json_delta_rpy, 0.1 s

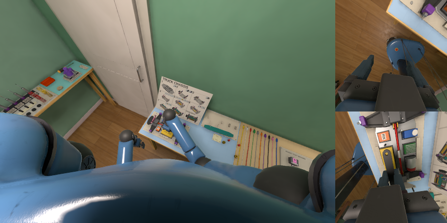R 395 29 937, 0 -1 -100, 94 -35 0, 19. L 255 250 904, 0 0 -100, 0 -100 0, 94. Base. Camera 96 8 1727, 49 5 -87, 11 -99 0

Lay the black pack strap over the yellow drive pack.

{"right": {"position": {"x": -0.4, "y": 3.3, "z": -14.1}, "grip": 0.00}}
